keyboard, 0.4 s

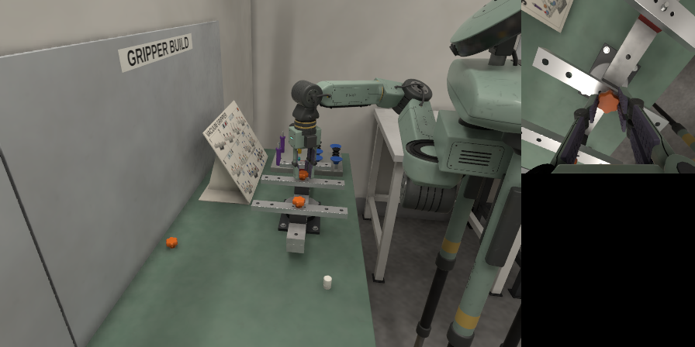R 127 475 950, 0 100 0, 94 0 35, 32. Base. Camera 644, -1 45 89, 100 1 0

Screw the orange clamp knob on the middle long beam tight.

> a1 e48 x9
